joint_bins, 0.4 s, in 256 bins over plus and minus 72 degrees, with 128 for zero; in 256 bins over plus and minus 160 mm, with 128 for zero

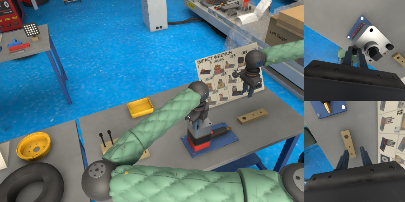R joints 84 54 -87 127 -94 90 -7, 612 -195 171, 0 0 -100, 98 -19 0, 34. L joints 87 54 -89 132 88 -90 91, 573 176 189, 1 -1 -100, 23 -97 1, 15. Torso joints 666. Camera 3 675 1035, 66 -33 -67, -52 -85 -9

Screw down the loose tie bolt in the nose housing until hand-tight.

127 128 127 128 126 127 128 78 127 128 127 128 126 129 46 15 136
